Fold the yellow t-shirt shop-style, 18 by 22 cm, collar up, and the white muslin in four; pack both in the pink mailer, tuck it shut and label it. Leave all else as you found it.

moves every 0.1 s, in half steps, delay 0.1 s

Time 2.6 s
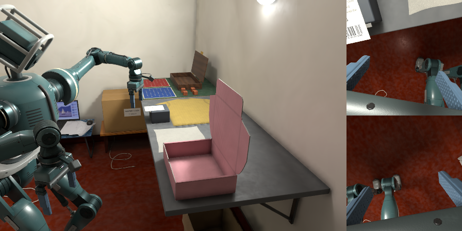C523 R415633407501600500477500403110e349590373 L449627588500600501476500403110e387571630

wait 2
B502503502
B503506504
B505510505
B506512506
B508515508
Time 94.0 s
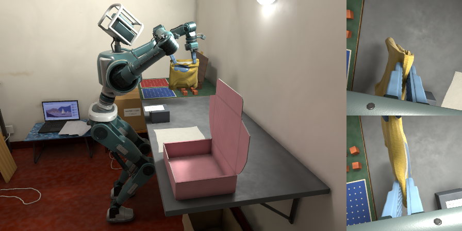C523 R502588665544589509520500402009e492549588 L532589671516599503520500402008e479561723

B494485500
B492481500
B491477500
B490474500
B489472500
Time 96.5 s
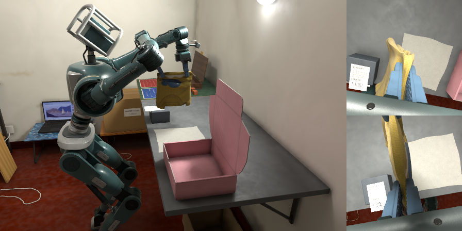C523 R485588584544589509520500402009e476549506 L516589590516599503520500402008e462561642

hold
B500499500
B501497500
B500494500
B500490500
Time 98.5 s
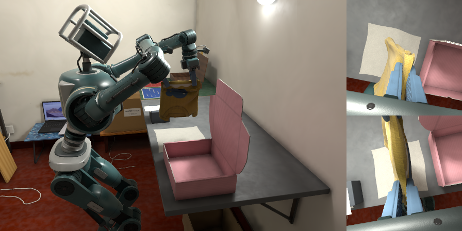C523 R493588542544589509520500402009e483549464 L523589548516599503520500402008e470561600

B500461500
B500461500
B501461500
B501461501
B500462501
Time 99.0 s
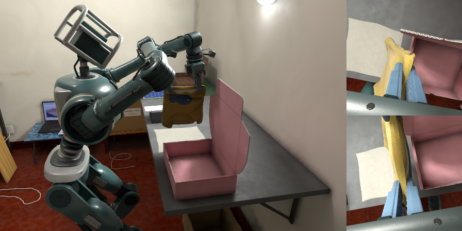C523 R497588521544589509520500402009e488549443 L527589527516599503520500402008e474561579

B500463500
B500463500
B500464500
B500465500
B500466500
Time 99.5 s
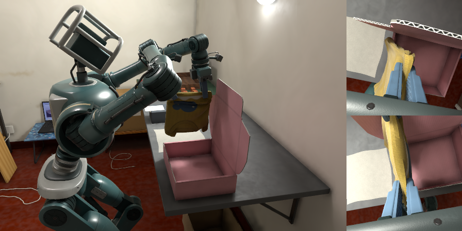C523 R501588500544589509521500402009e492549423 L531589506516599503520500402008e478561559

B500467500
B500469500
B500472500
B500474500
B500475500
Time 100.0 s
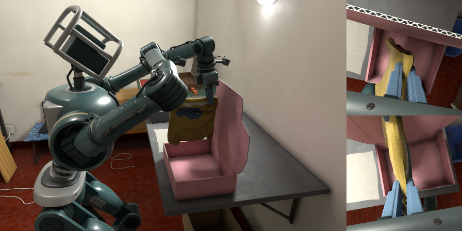C523 R504588483544589509521500402009e495549405 L534589489516599503520500402008e481561541

B500477500
B500480500
B500483500
B500486500
B500488500
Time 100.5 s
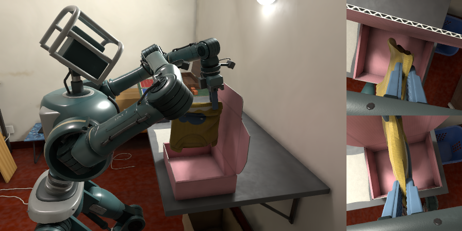C523 R506588471544589509521500402009e497549393 L537589477516599503520500402008e483561529

B500491500
B500493500
hold
hold
hold
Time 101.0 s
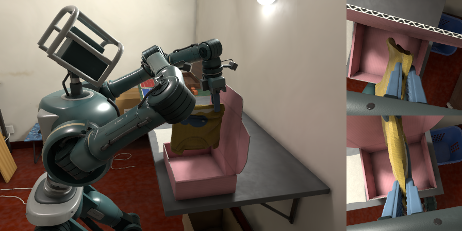C523 R507588466544589509521500402009e498549389 L537589472516599503520500402008e484561525

hold
hold
hold
hold
hold
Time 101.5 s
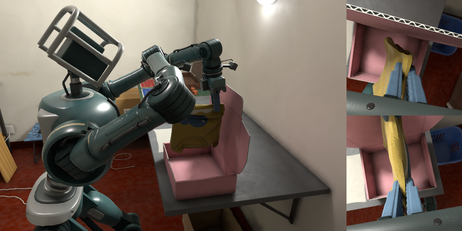C523 R507588467544589509521500402009e498549389 L537589473516599503520500402008e484561525

hold
hold
hold
hold
hold
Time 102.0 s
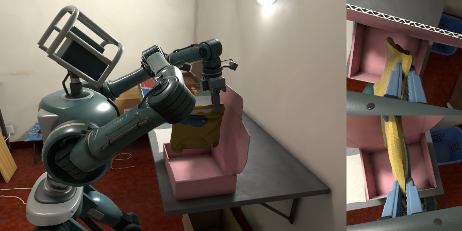C523 R507588467544589509521500402009e498549389 L537589473516599503520500402008e484561525

hold
hold
hold
hold
hold
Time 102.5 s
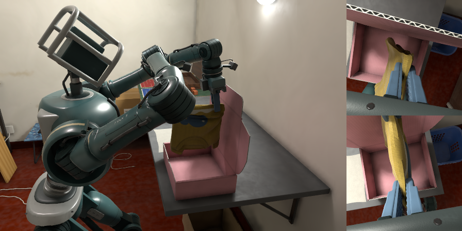C523 R507588467544589509521500402009e498549389 L537589473516599503520500402008e484561525

hold
hold
hold
hold
hold
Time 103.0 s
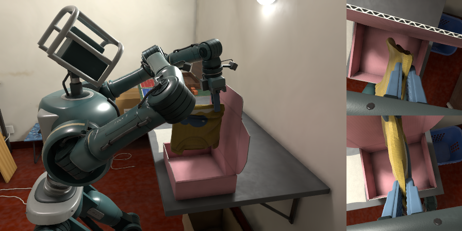C523 R507588467544589509521500402009e498549389 L537589473516599503520500402008e484561525

hold
hold
hold
B500495500
B500487500
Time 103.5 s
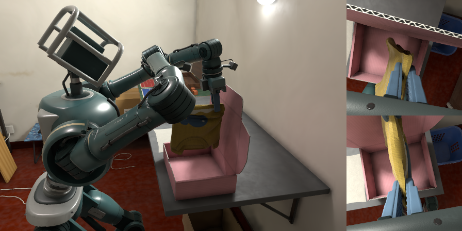C523 R507588467544589509521500402009e498549389 L537589473516599503520500402008e484561525

B501478500
B501473500
B501471499
B500473499
B500477500
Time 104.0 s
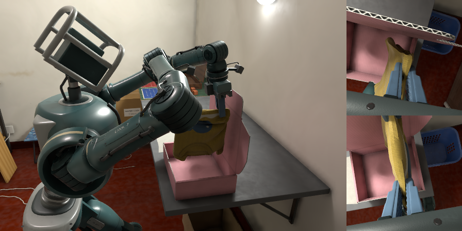C523 R510588454544589509520500402009e500549378 L540589459516599503520500402008e487561513

B500484500
B500492500
hold
hold
hold
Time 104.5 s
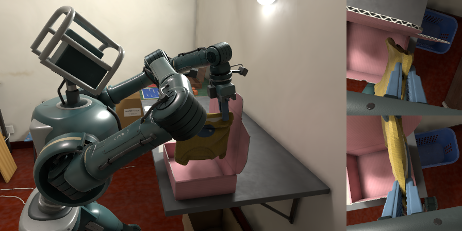C523 R511588448544589509520500402009e502549370 L541589454516599503520500402008e488561506

hold
hold
hold
hold
R505500478494504500500 L504500480492500499500
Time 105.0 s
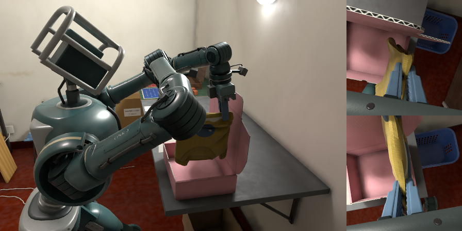C523 R511588448544589509520500402009e502549370 L541589454516599503520500402008e488561506

R509500459485508499500 L509500461485502499500
R509500453484508499500 L509502453484504499500
R508500456484508497500e484484484 L509502454482502496500
R507500460486508497500e476474484 L509500459484502497500
R506500462485508499500e481480487 L508500463486502497500
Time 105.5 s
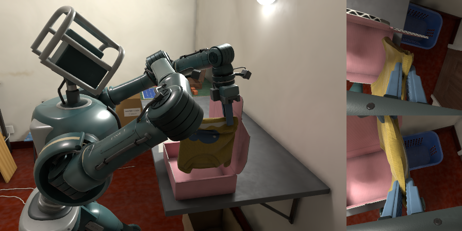C523 R513588438546589495514488402009e500547367 L544589443517598489518486403008e489563503

R507502466487506500500e487488489 L506502468486502497500
R507502473490504499500e486488491 L507504473488502498500
R505502478490504499500e487488496 L505502478490502499500
R504504482492504499500e488488498 L503502484492500499500
R502506488494504500500 L503506491494500500500
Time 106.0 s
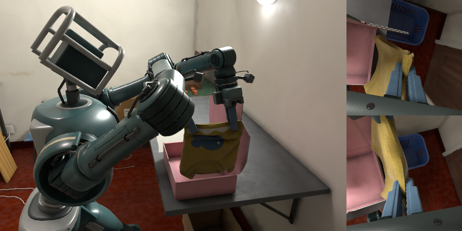C523 R515588430546587484509477403009e495543364 L545589436518596478516475404008e490565500

R501508492496502501500 L503510492496500501500
R500516494496502501500 L503516492496500499500
R502522494 L500522494496502499500
R501528496497502501500 L501526496496502501500
R499532496497502501500 L502532494496500501500
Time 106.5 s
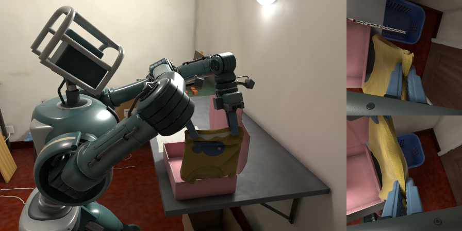C523 R515593428546587480507474404009e495543364 L546594434518595474516472405008e491568502

R499536496497500501500 L501536496
R501538496497500501500 L499538497498500499500
R501540498497502501500 L501540498
R498538499 L501540498497500501500e503514511
R499524497 L500524500e502506507
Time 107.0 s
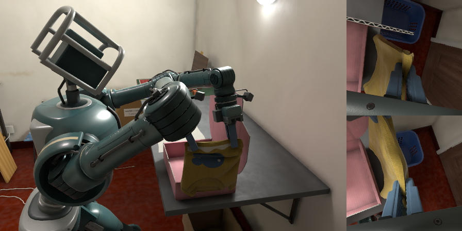C523 R516603427544587478507472404009e499546365 L546604433518594472516470406008e493574505

R501508498
R500500500
L500500500
hold
hold
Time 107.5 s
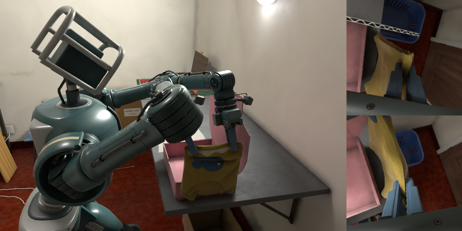C523 R516605427544587478507472404009e500547365 L546606433518594472516469406008e493575506

hold
hold
hold
hold
hold
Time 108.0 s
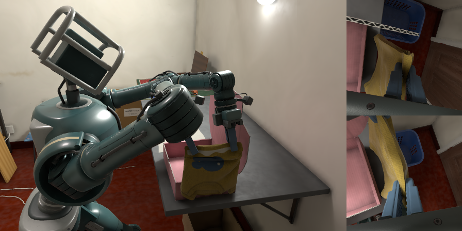C523 R516605427544587478507472404009e500547365 L546606433518594472516469406008e493575506

hold
hold
hold
R499510510499500502500 L501510511
R499518523 L499518523
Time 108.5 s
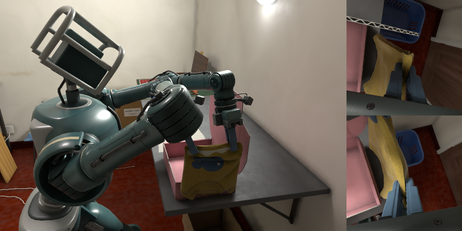C523 R515605427544587478507472404009e500547365 L546606433518594472516469406008e493575506

R499520529e506498534 L498520531499500502500
R496518530499500502500 L496516532
R493514534 L495514534499500502500
R494512536499500502500 L496512537499500502500
R493510540499500502500 L493510540499500502500
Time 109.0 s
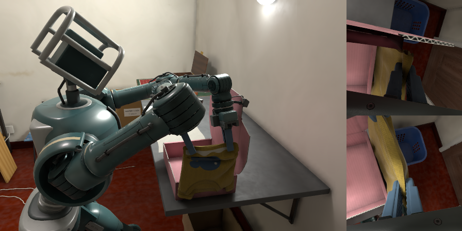C523 R514610435543587477507472404009e502548374 L545611442517594472516469406008e492579514

R492508544499500502500 L492508544499500502500
R491506546499500502500 L493506546499500504500
R491506547 L492506548
R491508547 L491508547
R491512547 L491510547e482502542
